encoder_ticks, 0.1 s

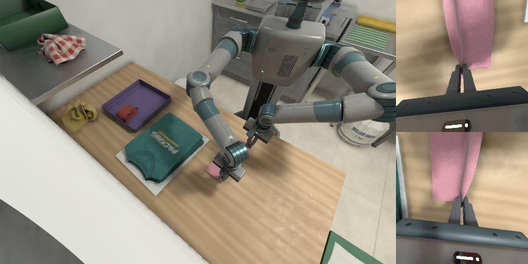R joints 90 13 -98 64 -88 87 69, 734 -90 34, -2 -8 -100, 32 95 -8, 7. L joints 107 12 -118 109 -79 58 71, 515 -15 35, -2 -7 -100, -31 -95 8, 8. Torso joints 620. Base. Camera 1050 -77 839, -52 -22 -82, -38 93 -1
3077,2199,935,2773,1044,3042,2832,7,3269,2190,706,3283,1149,2710,2850,8,620,0,0,2048

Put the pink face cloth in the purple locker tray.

3128,2253,963,2836,1076,3076,2839,4,3334,2158,750,3272,1230,2766,2844,5,621,0,0,2048
